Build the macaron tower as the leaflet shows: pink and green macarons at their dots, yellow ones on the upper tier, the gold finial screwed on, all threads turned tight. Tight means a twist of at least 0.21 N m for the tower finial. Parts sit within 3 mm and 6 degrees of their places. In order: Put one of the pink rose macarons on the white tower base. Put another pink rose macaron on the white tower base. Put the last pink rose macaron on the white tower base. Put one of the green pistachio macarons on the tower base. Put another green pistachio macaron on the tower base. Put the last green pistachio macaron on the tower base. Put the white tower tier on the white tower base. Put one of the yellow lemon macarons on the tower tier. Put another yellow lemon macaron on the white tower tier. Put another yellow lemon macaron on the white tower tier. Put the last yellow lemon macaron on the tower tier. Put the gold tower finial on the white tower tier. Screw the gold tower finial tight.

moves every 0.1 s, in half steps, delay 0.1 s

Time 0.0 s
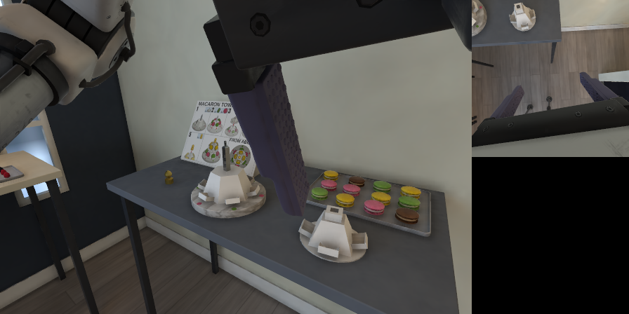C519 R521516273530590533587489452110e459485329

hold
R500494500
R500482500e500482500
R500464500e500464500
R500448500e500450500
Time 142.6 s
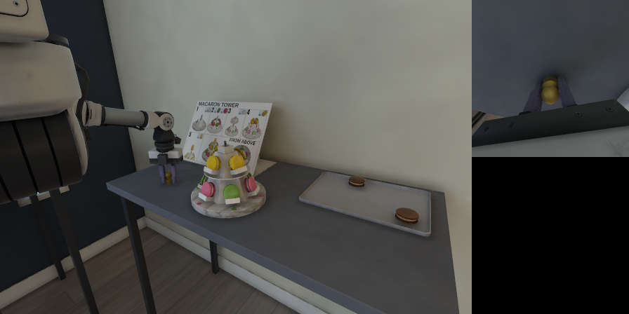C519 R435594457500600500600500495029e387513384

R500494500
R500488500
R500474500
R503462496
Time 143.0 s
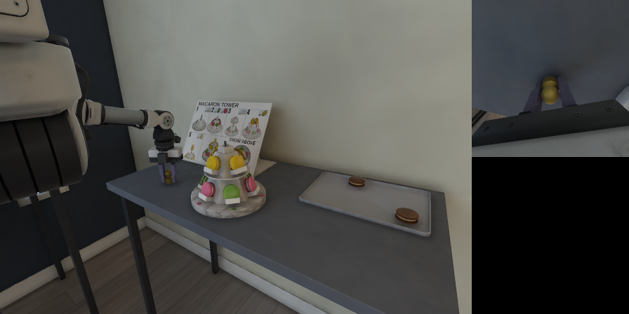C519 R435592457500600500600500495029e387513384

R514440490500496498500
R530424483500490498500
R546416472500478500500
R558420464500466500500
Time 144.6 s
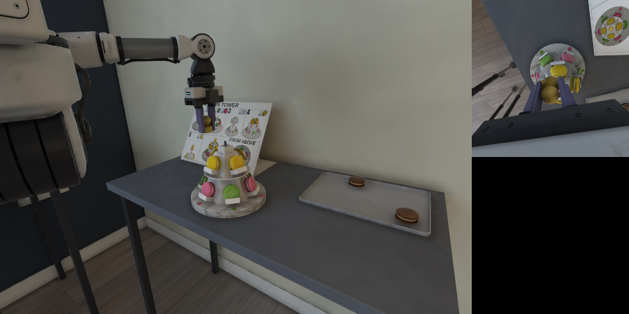C519 R479539429500600500566500575029e399485386

R572488463500470500500
R563504467500480500500
R543522478
R520530490500496498500
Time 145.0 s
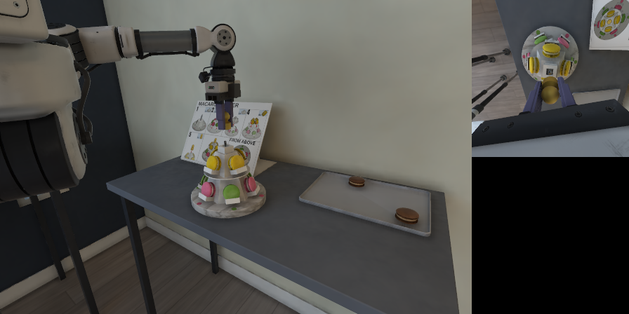C519 R493537422500600500551500586029e408484390

R505528497
R500518500
R500508500
hold
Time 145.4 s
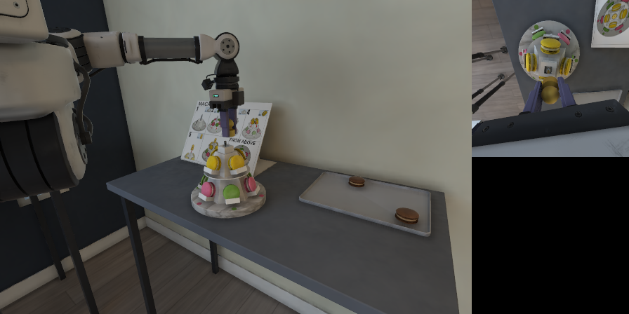C519 R495542421500600500550500587029e410485391

hold
hold
R495502503
R491504504
R484508507
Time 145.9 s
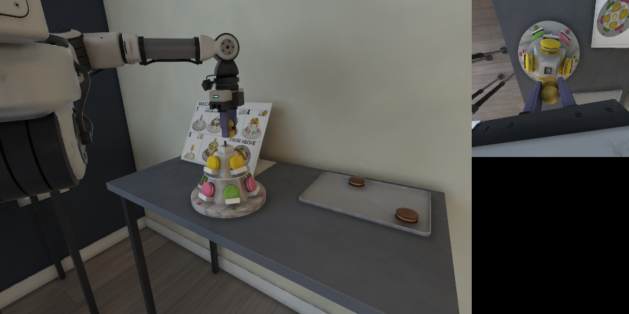C519 R494543421500600500550500587029e409485391

R482510509
R484512507
R491510504
R498506502500500502500
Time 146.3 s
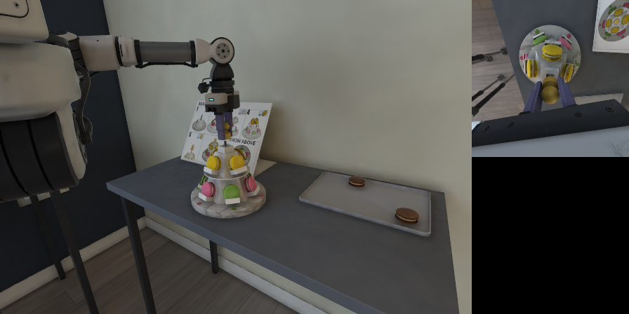C519 R491545423501600500550500587029e407487391

hold
R500500500
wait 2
R500502500
R500504500
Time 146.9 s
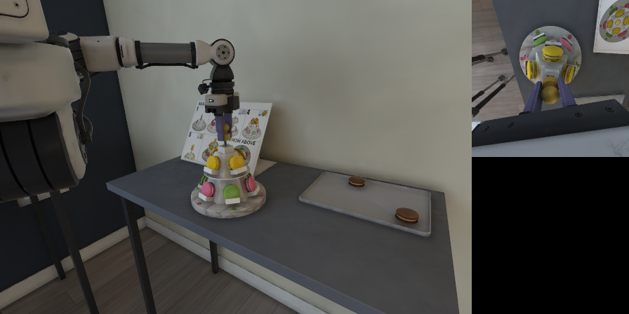C519 R491545423500600500550500587029e407487391

R500506500
R500508500
R500510500
R500510500
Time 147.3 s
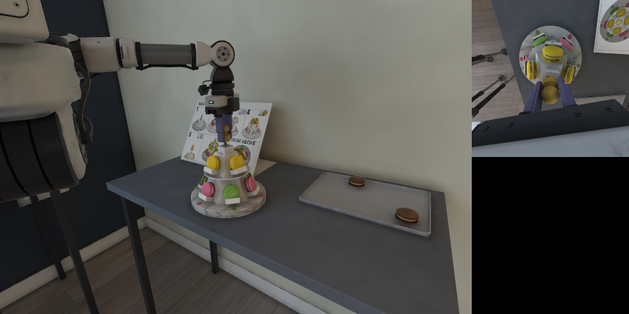C519 R491546423500600500550500587029e407487391

R500510500
R500510500
R500510500
R500508500
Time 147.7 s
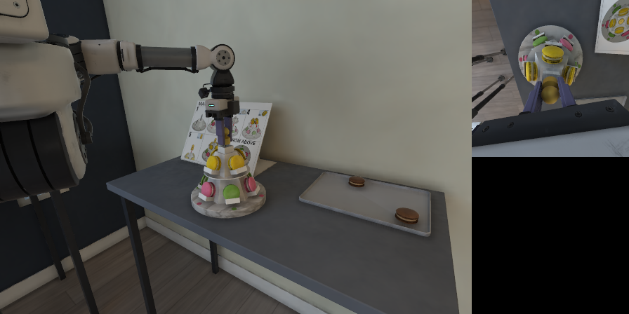C519 R491548423500600500550500587029e407488391

R500506500
hold
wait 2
R500504500
R500502500500520500500
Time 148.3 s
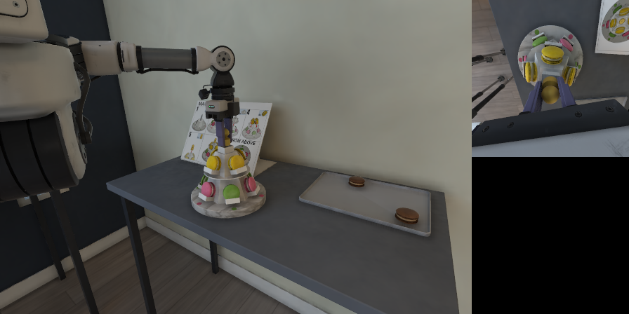C519 R491549423500600500550500587029e407488391

R500502500498558500500
R500502500498588500500
R500502500500598500500
R500502500500600500500
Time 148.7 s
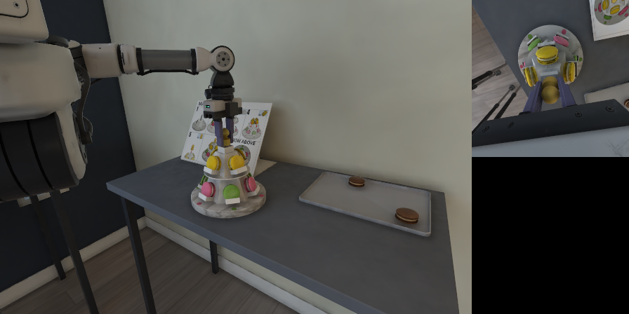C519 R491549423500600500575500566029e407491392

R500502498500600502500
R500502498500600502500
R500502498498600502500
R500502498498600502500
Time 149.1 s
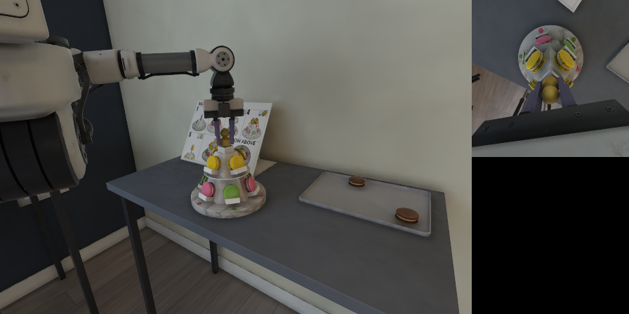C519 R491549423500600500600500503029e406495393

R500502498498600502500
R500502498500600502500
R500502498500600502500
R500500498500600502500
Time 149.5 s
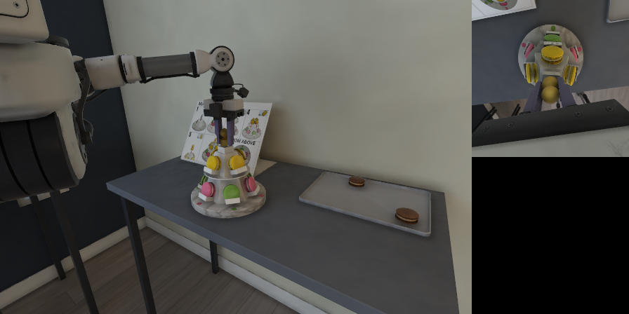C519 R491549423501600500579500439029e406498394

R500502498500600502500
R500502498500600502500
R500502498500600502500
R500502500498600502500
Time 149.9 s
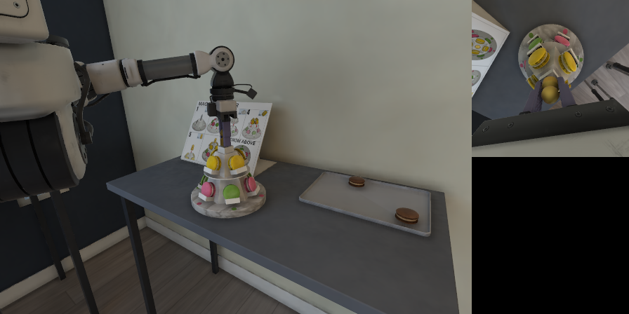C519 R491549423501600500522500402029e406501394

R500500500498600502500
R500502500500600502500
R500502500500600502500
R500502500498600502500
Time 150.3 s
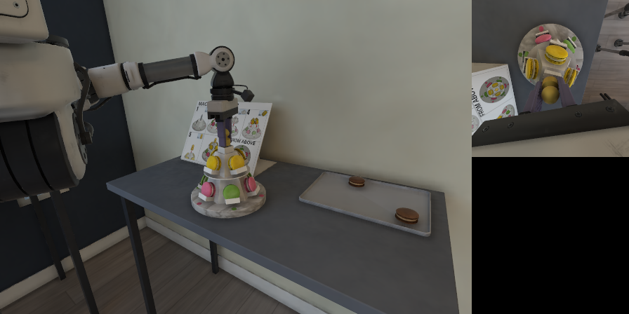C519 R491549423500600500454500411029e407504395

R500502500498600502500
R500500500498600502500
R500502500498600502500
R500502500500600502500
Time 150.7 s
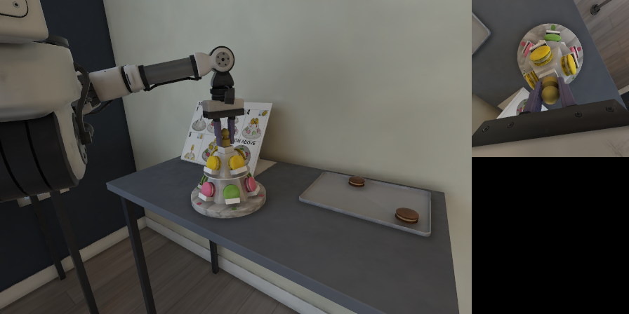C519 R491549423500600500408500461029e407506395

R500502500500600500500
R500502500500600502500
R500502500500594502500
R500502500498564502500
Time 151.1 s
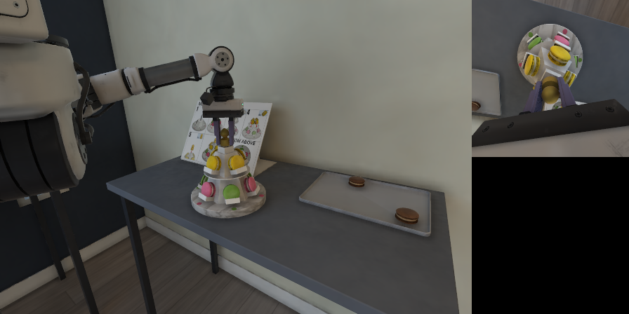C519 R491549423500600500404500528029e407508396

R500502500500528500500
R502502498500506500500
hold
hold
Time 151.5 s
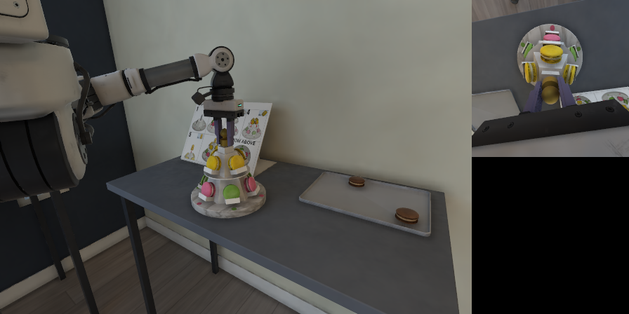C519 R491549423500600500416500554029e407509396

R500500500
hold
hold
hold
R500500500500500500513
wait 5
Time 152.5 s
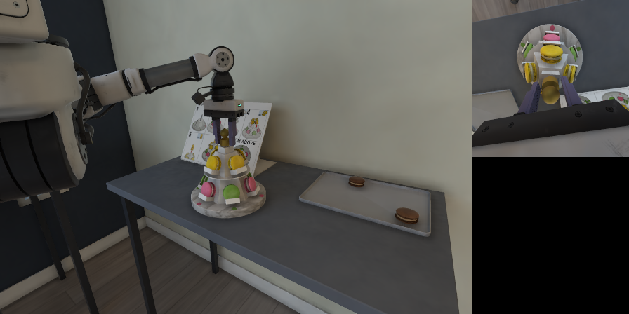C519 R491549423500600500416500555042e407509396

hold
Re496488497
R500500500500488500500e497470495
R498500500500448500500
R500500500500410500500e495466493
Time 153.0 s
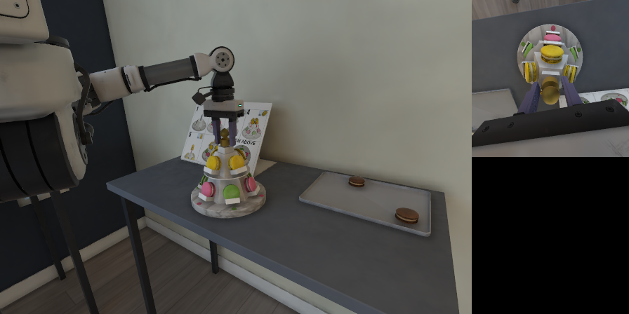C519 R491549423500600500413500550042e407507395

R500502500500390500500
R500500502502386500500
R500498500502386498500
R500498500502386498500
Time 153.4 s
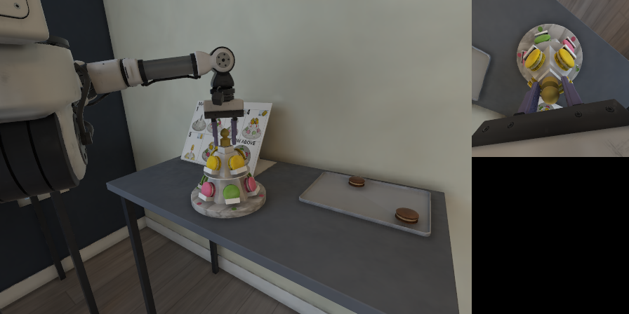C519 R491549423500600500403500477042e406501394

R500500500500388498500
R500500500500388498500
R500500502500386500500
R500498500500386500500
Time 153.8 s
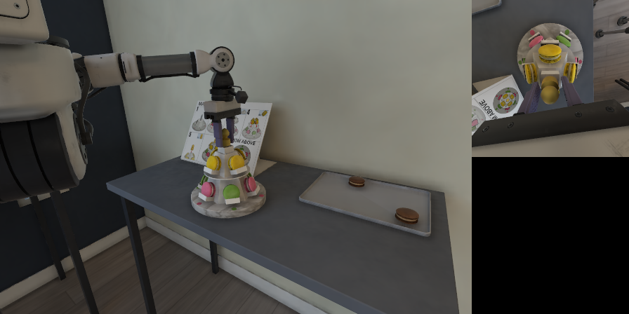C519 R491549423500600500447500415042e406496393

R500500500500386498500e500492498
R500500500502388498500
R500500500502388498500
R500500500500388500500
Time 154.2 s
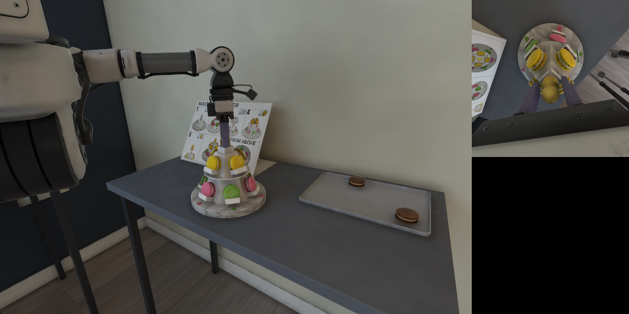C519 R491549423500600500523500403042e406494393

R500500500500386500500
R500500500500386498500
R500498500502386498500e501478492
R498500500502386498500e501490496
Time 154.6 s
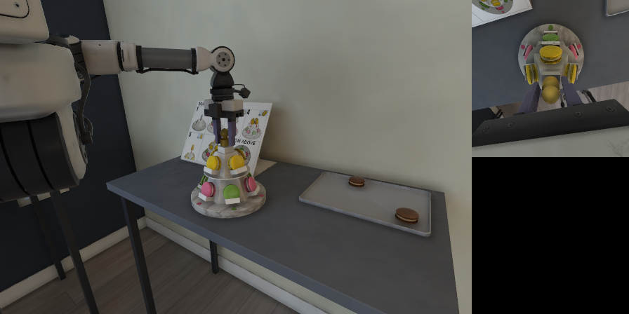C519 R491549423500600500585499447042e407488391

R500500500500388500500e499510504
R500500500500388500500e499510504
R500500502500386500500
R500500500502386500500e500502500
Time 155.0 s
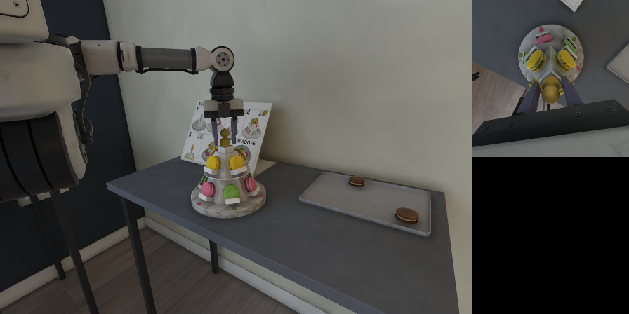C519 R491549423500600500597500523042e407488391

R500500500502386498500e498506502
R500500500500388498500
R500500502500386498500
R500500500500400500500
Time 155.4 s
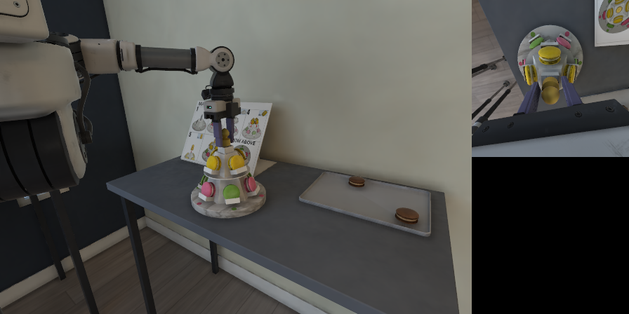C519 R491549423500600500553500585042e407487391

R500500498500438500500
hold
hold
R500500500500502500460
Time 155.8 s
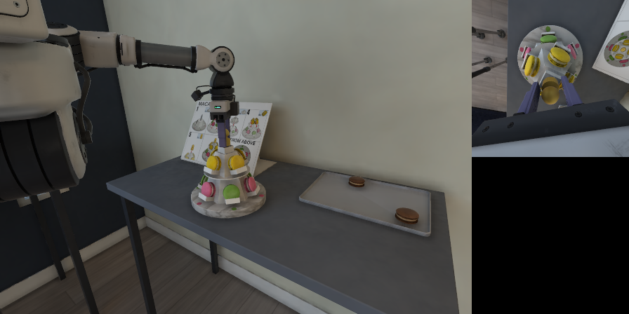C519 R491549423500600500518500598042e408483390

R500500500500500500460
R500500500500500500460
hold
R500500500500500500469
hold
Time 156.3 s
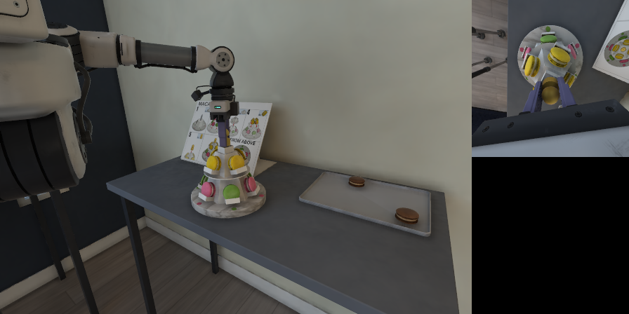C519 R491549423500600500518500598029e408483390

R500500500500514500500
R500500500500554500500
R500500500500592500500
R500500500500610502500e494536511
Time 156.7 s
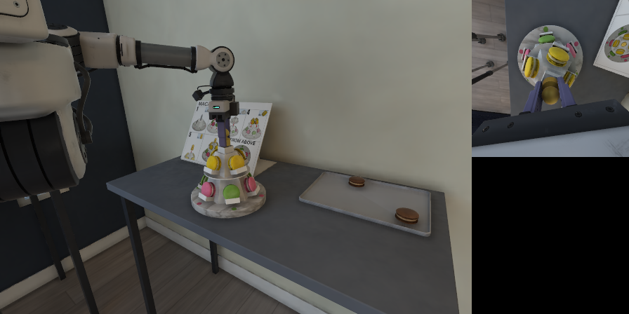C519 R491549423500600500532500595029e407484390

R500500500500612502500
R500500498498614502500
R500500498498614502500
R500500498498614502500
